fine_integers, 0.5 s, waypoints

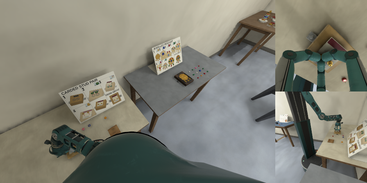R 280 426 42, 0 2 -100, 58 -81 -1, 5, tips 0 -10 135, 9 5 135, -10 6 135. Base. Camera 99 -18 853, 58 -10 -81, -17 -99 0
27968,42554,4189,-29761,-9582,-64,484,0,-1049,13515,913,527,13512,-964,557,13514,0,0,0

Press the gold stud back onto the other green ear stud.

27965,42541,4314,-29872,-9613,52,85,0,452,12388,-906,-584,11885,941,-546,11840,-3,0,5
